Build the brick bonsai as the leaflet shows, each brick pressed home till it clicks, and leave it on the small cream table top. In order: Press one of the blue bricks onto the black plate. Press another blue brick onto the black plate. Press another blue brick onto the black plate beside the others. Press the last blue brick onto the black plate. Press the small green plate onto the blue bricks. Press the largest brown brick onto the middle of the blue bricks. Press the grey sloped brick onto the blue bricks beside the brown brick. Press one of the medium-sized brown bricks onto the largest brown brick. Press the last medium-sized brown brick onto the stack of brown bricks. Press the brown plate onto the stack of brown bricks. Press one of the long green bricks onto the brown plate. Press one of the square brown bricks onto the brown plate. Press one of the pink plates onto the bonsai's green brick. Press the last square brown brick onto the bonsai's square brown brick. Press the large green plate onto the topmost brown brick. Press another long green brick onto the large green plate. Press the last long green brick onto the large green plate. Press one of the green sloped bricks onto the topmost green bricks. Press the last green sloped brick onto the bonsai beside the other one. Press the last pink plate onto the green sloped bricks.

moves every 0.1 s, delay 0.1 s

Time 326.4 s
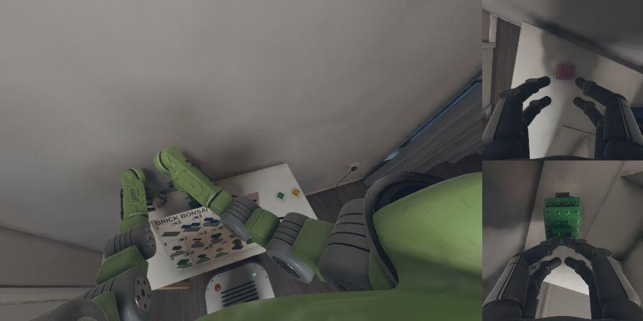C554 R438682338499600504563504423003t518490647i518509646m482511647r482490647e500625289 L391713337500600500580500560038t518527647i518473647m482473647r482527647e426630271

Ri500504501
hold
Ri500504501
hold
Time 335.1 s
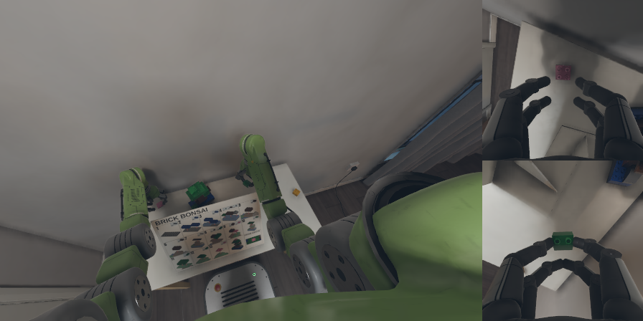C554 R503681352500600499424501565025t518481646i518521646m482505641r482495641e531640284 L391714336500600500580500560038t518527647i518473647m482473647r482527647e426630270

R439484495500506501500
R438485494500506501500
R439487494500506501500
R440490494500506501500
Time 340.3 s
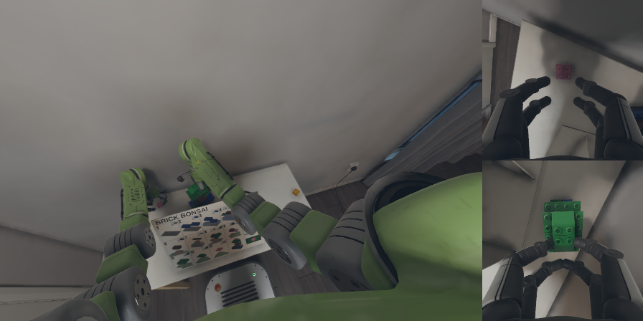C554 R451685350495600500436497577025t518482645i518522646m482505641r482495641e507630294 L391714337500600500580500560038t518527647i518473647m482473647r482527647e426630271

Rt500530485i500457477
hold
hold
hold
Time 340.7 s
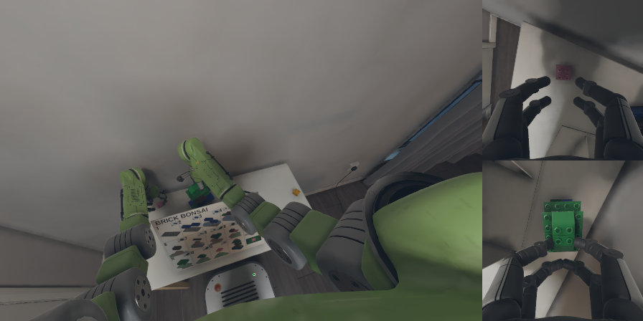C554 R451685350496600500436497577025t518482645i518523646m482505641r482495641e507630294 L391714337500600500580500560038t518527647i518473647m482473647r482527647e426630271

hold
hold
Rt500516494i500476491m500487493r500513493 L501505499t500495500i500506500m500505500r500495500
Rt500501500i500499500m500499500r500501500 L502510499
Rt500499500i500501500m500501500r500499500 L502514500t500495500m500505500r500495500
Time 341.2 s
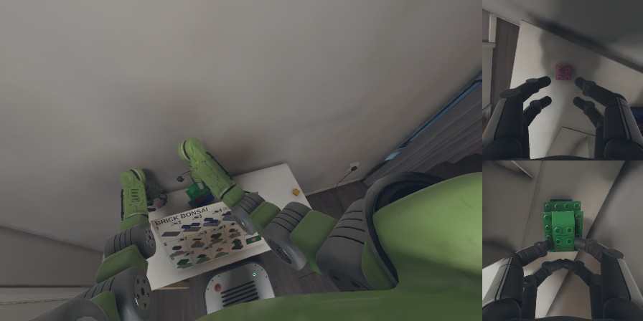C554 R451685350496600500436497577026t518481646i518523646m482506641r482495641e507630294 L391716336500600500580500560031t518523647i518476647m482476647r482524647e426630271

Rt500499500i500501500m500501500r500499500 L501515500501501500500t500495500i500506500m500505500r500495500
Rt500498500i500501500m500501500r500499500 L501514499t500495500i500506500m500505500r500495500
R501499499t500497500i500501500m500502500r500498500 L501510499t500495500i500506500m500505500r500495500
R502496499t500490501i500508500m500515503r500485503 L501506500t500495500i500506500m500505500r500495500
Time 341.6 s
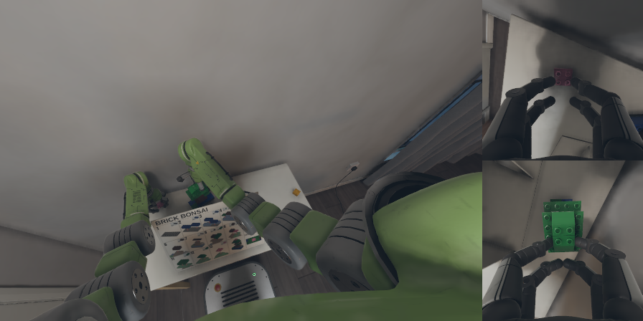C554 R452685349496600500436498577031t518479646i518526646m482508642r482492642e507630293 L391722336500600500581500559018t518517647i518483647m482482647r482518647e425629273

R501493499t500482501i500515500m500523504r500476504 L501503499t500495500i500506500m500505500r500495500
R501488499t500486501i500513500m500524504r500476504 L501501499t500495500i500506500m500505500r500495500
R502484499500500499500t500493500i500507500m500517502r500483502 Lt500495500m500505500r500495500
R505476500500502499500i500500501r500491501 Lt500493497i500509496m500508497r500492497
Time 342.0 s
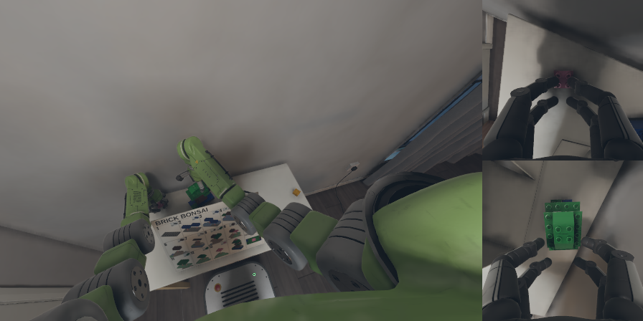C554 R452681349497600500436498577059t518463647i518539646m482531646r482469646e507630294 L391723337500600501581500559010t518513647i518487647m482487647r482513647e424629273

R510470503500506499500i500498500m500505500 Lt500482491i500525487m500523488r500477488
R524471508499516498500r500497500 Lt500475486i500536478m500532480r500468480
R539475512499525498500 Lt500478489i500532482m500524486r500476486
R550484516499529498500r500499500 Lt500479489i500531483m500521488r500479488
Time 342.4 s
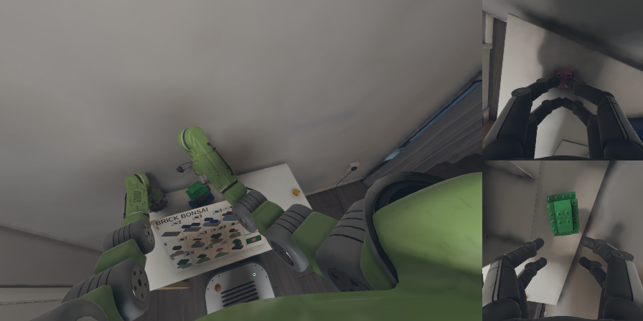C554 R461669352498600500454499589057t518464646i518537646m482536646r482464646e510629296 L391723337500600501581500559006t518511646i518488647m482495643r482505643e425629273

R555493517499529498500 Lt500480490i500530484m500520489r500480489
R554499517500525498500 Lt500481491i500529485m500519490r500481490
R549501515500518499500 Lt500482491i500528485m500518490r500482490
R539501512500510499500 Li500527486m500518491r500482491
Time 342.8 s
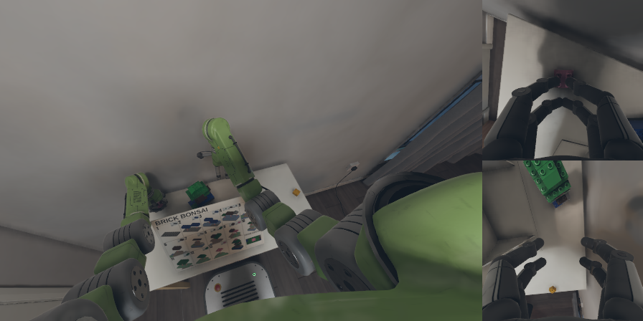C554 R482668359500600500488500599057t518464646i518537646m482536646r482464646e519632296 L391723337500600501581500559006t518511646i518488647m482495643r482505643e424629273

R529502508500504499500 Lt500483492i500526487m500516492r500484492
R516501504 Lt500484492i500525487r500485492
Lt500485493i500524488m500515493r500485493
Li500523489m500514493r500486493
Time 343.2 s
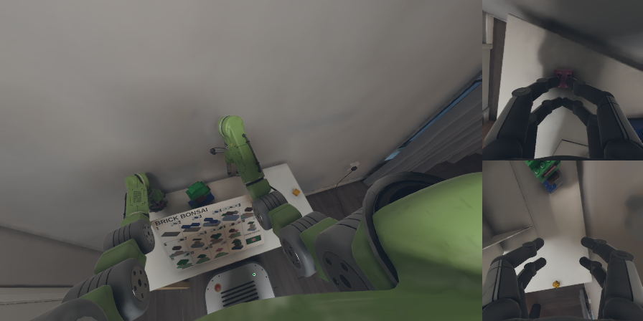C554 R490669362500600500492500600057t518464646i518537646m482536646r482464646e523632297 L391723337500600501581500559006t518511646i518489647m482495644r482505644e424629273

Lt500486493i500522489m500513493r500487493
Lt500486494i500521490m500513494r500487494
Lm500512494r500488494
Lt500487494
R500499499 Li500520490m500511494r500489494
Li500519491m500511495r500489495
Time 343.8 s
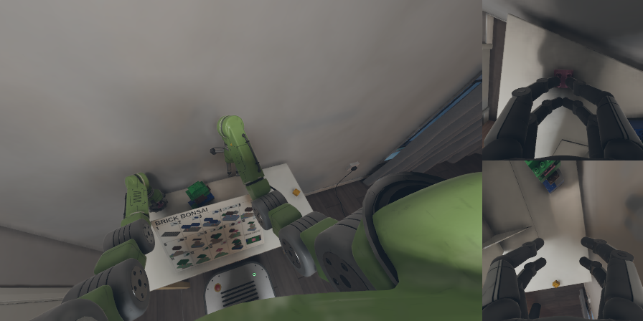C554 R490669362500600500492500600057t518464646i518537646m482536646r482464646e522632297 L391723337500600501581500559006t518511646i518488647m482494644r482506644e424629273

Lt500488494m500510495r500490495
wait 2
L502491499
L504481499t500487494i500520490m500512494r500488494
L508467499t500488495i500518492m500510496r500490496
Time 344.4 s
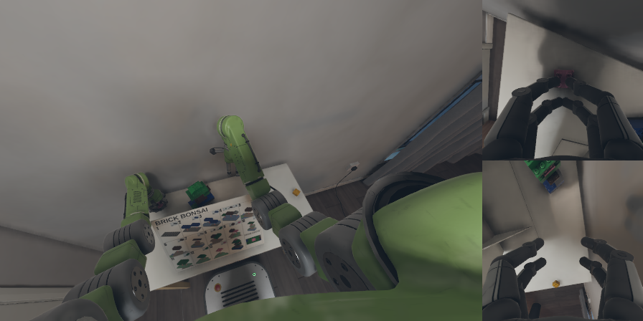C554 R490669362501600500492500600057t518464646i518537646m482536646r482464646e523632297 L392721336500600501581500559006t518511646i518489647m482494644r482506644e426630271

L515457497t500487494i500520490m500511494r500489494
L523449497500499500500
L529445497
L534445497499499499500
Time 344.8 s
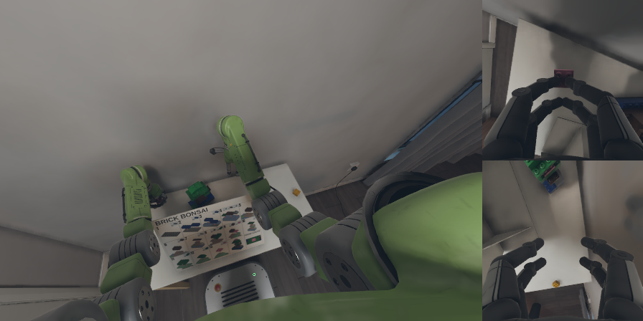C554 R490669362501600500492500600057t518464646i518537646m482536646r482464646e523632297 L399702336499600501580500560006t518511646i518489647m482494644r482506644e432631264

L538449498499499499500t500486494i500521490m500513494r500487494
L543453499499498500500i500522489
L547457500
L552464503499498499500
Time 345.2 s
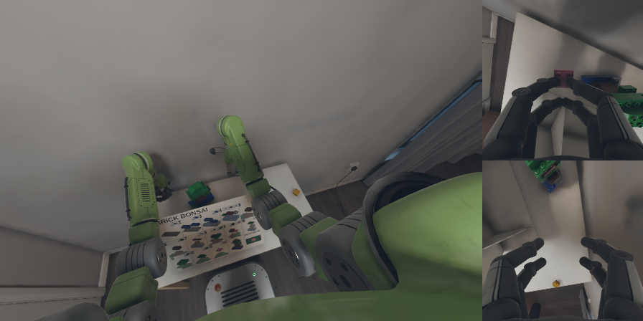C554 R490669362501600500492500600057t518464646i518537646m482536646r482464646e522632297 L415681335499600501579500561006t518511647i518489647m482494644r482506644e439629261

L556473505i500521490m500512494r500488494
L553487507499499499500t500487494i500520491m500511495r500489495
L546498508500499499500t500488494i500519491m500510495r500490495
L535506507500499499500t500488495i500518492
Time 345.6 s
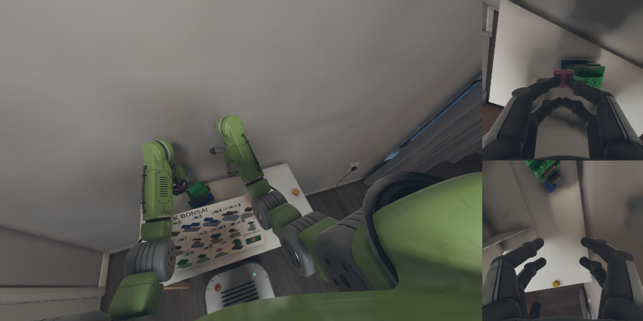C554 R490669362501600500492500600057t518464646i518537646m482536646r482464646e522632297 L437672338500600501578500563006t518511647i518489647m482494644r482506644e445627263

L525508505500499500500m500509496r500491496
L515508503t500489495
L509506502i500517492
L506504501m500508496r500492496
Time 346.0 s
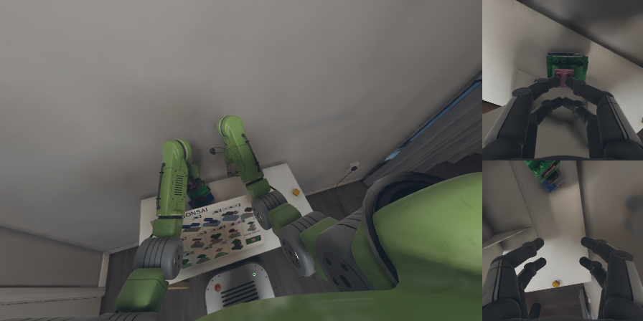C554 R490669362500600500492500600057t518464646i518537646m482536646r482464646e522632297 L447676340499600500577500564006t518511647i518489647m482494644r482506644e448628264

L503503500t500490495
L501501499i500516493
hold
L500499499t500489495i500517492m500509496r500491496
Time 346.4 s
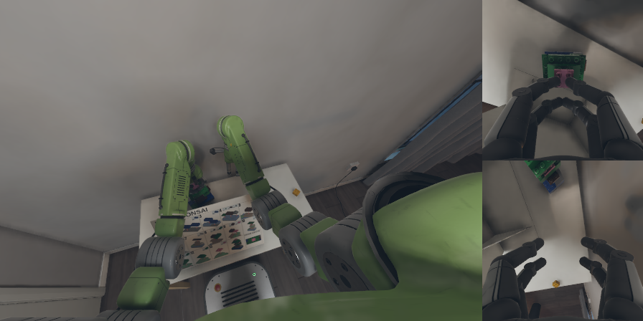C554 R490669362500600500492500600057t518464646i518537646m482536646r482464646e522632297 L448677341500600501577500563006t518511646i518489647m482494644r482506644e448628264

Lt500488495i500519491m500511495r500489495
Lt500487494i500520490m500512494r500488494
hold
Lm500511495r500489495
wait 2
L500500500499500500500
L499500501498500500500i500519491
L499501501497500500500
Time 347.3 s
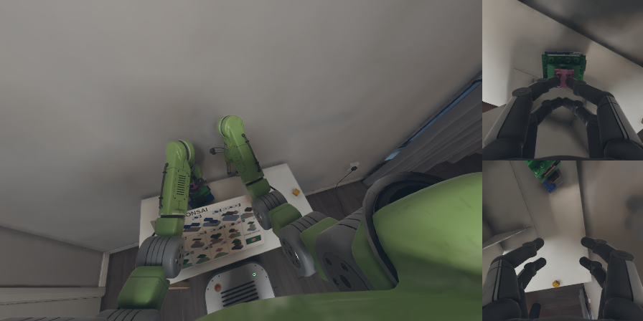C554 R490669362500600500492500600057t518464646i518537646m482536646r482464646e522632297 L448677341500600499577501563006t518511646i518489647m482494644r482506644e448628265

L499503500
L500504500
L500505498
L501505498
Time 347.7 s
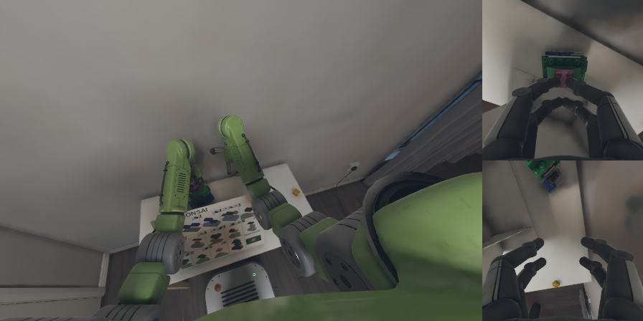C554 R490669362500600500492500600057t518464646i518537646m482536646r482464646e522632297 L448679341500600497577502563006t518511646i518489647m482494644r482506644e448627266

L500506497
L500507496
L500509496
L500511496
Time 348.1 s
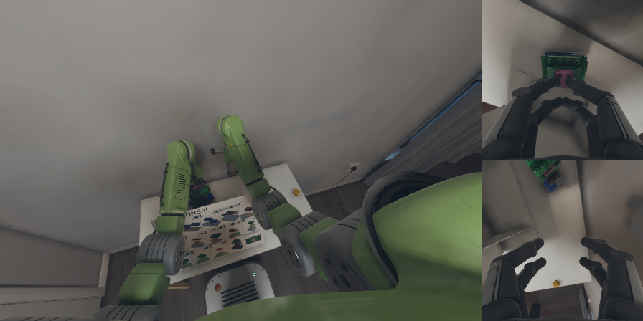C554 R490669362500600500492500600057t518464646i518537646m482536646r482464646e522632297 L447680342499600498577501563006t518511646i518489647m482494644r482506644e448628266

L500511495i500521490m500512494r500488494
L500513494499500500500t500486494m500513494r500487494
L500515494i500522489m500514493r500486493
L500517494t500484493i500523489m500515492r500485492
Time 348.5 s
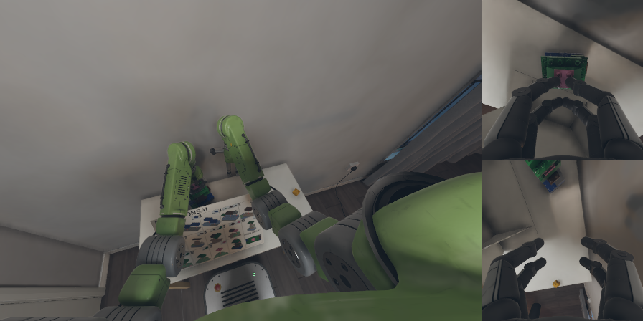C554 R490669362500600500492500600057t518464646i518537646m482536646r482464646e522632298 L447680342498600501577501563006t518511646i518489646m482494644r482505644e448629266

L500519493
L500521492t500483492i500525488m500516491r500484491
L499501501500500500500i500526487m500517491r500483491
Lt500482492i500527487m500518490r500482490
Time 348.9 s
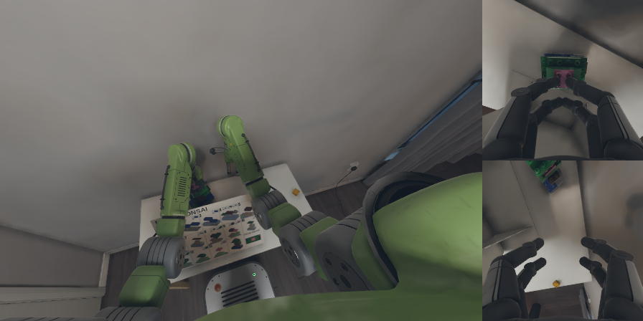C554 R490669363500600500492500600057t518464646i518537646m482536646r482464646e522632298 L447680342498600502577501563006t518511646i518489646m482495644r482505644e448630265

hold
hold
hold
hold
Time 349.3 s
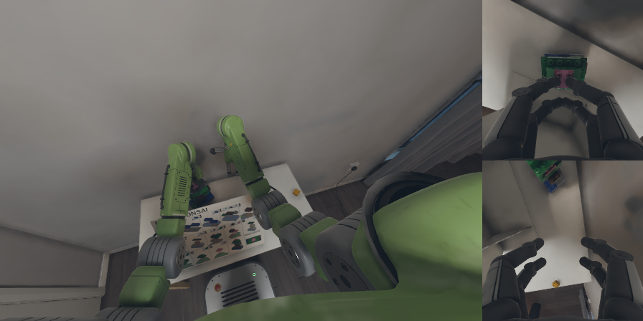C554 R490669362500600500492500600057t518464646i518537646m482536646r482464646e522632297 L447680342498600502577500563006t518511647i518489647m482495644r482505644e448629264

L500501498t500483492i500524488m500516492r500484492
L500501498t500484493i500523489m500514493r500486493
Lt500485493i500522489m500513493r500487493
Lt500486494i500521490m500512494r500488494
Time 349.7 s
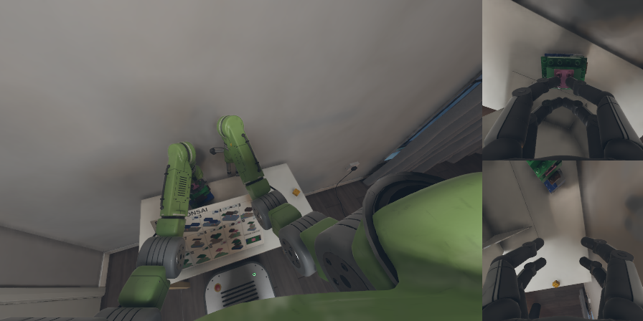C554 R490669362500600500492500600057t518464646i518537646m482536646r482464646e522632297 L447680342498600502577500563006t518511647i518489647m482495644r482505644e448629264

Li500520490
Lt500487494i500519491m500511495r500489495
Lt500488494m500510495r500490495
L500500498t500497497i500508495m500501498r500499498
Lt500514500i500489499m500482502r500518502
L500499498t500523501i500475500m500469503r500531503
L500498499t500527501i500471501m500470503r500530503
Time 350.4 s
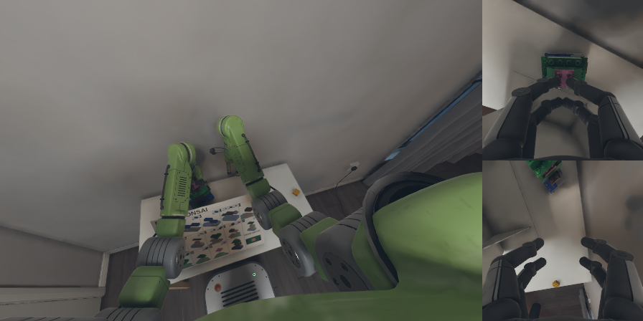C554 R490669362500600500492500600057t518464646i518537646m482536646r482464646e522632297 L447680342498600501577501563014t518517646i518487645m482487645r482513645e448629264

L500495499i500480501
L501493499t500507500
L501489499t500501500
L499485499t500499500
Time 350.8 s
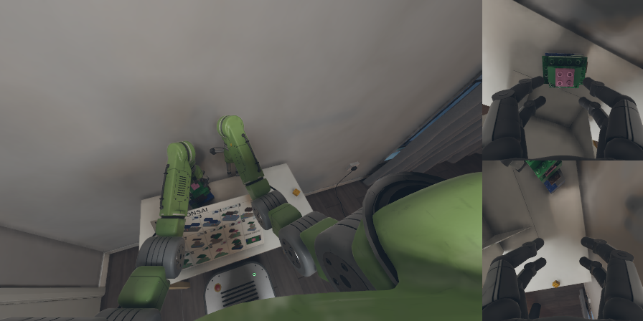C554 R490669362500600500492500600057t518464646i518537646m482536646r482464646e522632297 L448678341498600501577501563061t518539647i518462647m482463647r482537647e448628264

L495482496499497499500
L488480493499493499500
L476485487500487499500
L464494481500482499500
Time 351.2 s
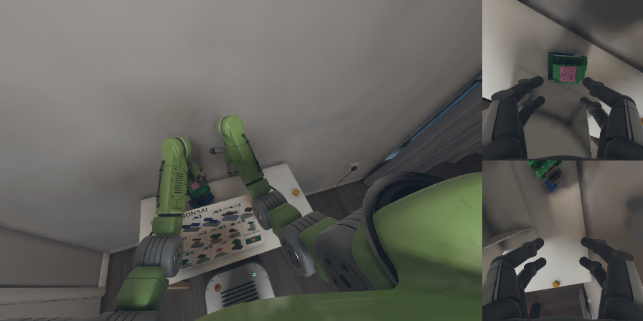C554 R490669362500600500492500600057t518464646i518537646m482536646r482464646e522632297 L444670340499600501573500569060t518538647i518462647m482462647r482538647e446626263

L456502477499479500500
L454507476499480500500
L457510478499485500500
L463510480499490500500
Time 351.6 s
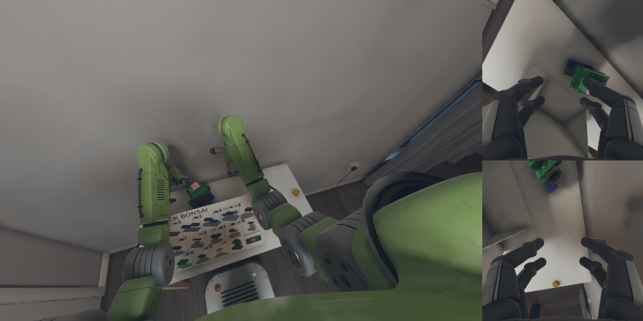C554 R490669362500600500492500600057t518464646i518537646m482536646r482464646e522632297 L425672331500600500550500587060t518538647i518462647m482462647r482538647e441629257

L472508485499495500500
L480506489
L490503493500499501500
L497500497
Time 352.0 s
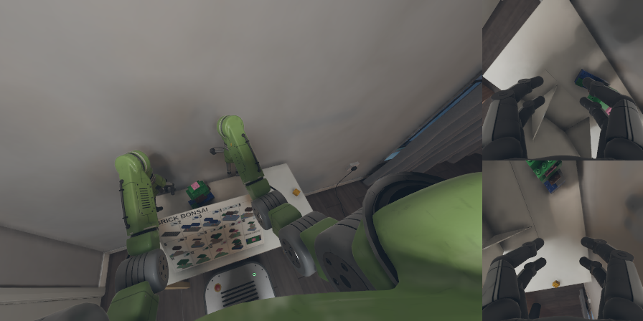C554 R490669362500600500492500600057t518464646i518537646m482536646r482464646e523632297 L414675325501600499544500590060t518538647i518462647m482462647r482538647e439630254

hold
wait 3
L501500499
hold
hold
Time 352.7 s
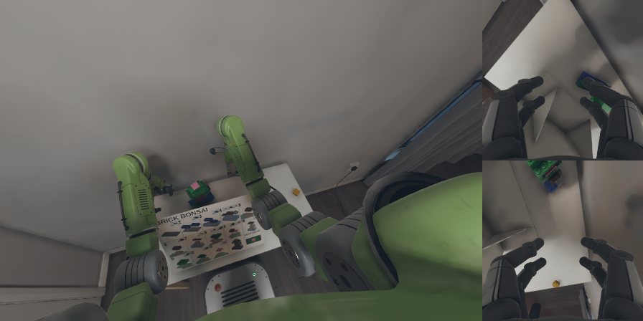C554 R490669362500600500492500600057t518464646i518537646m482536646r482464646e522632297 L414675325500600499543500590060t518538647i518462647m482462647r482538647e439630254

hold
hold
hold
L501499500
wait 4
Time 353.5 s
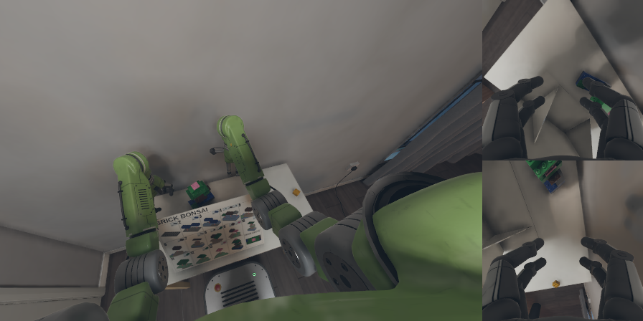C554 R490669362500600500492500600057t518464646i518537646m482536646r482464646e522632297 L414675325500600499543500590060t518538647i518462647m482462647r482538647e439630254

hold
hold
hold
hold
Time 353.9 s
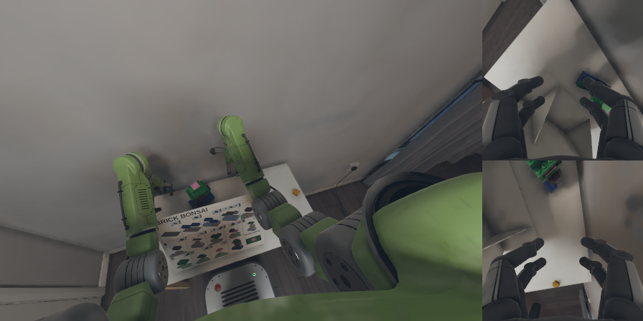C554 R490669362500600500492500600057t518464646i518537646m482536646r482464646e522632297 L414675325500600499543500590060t518538647i518462647m482462647r482538647e439630254

hold
hold
hold
hold
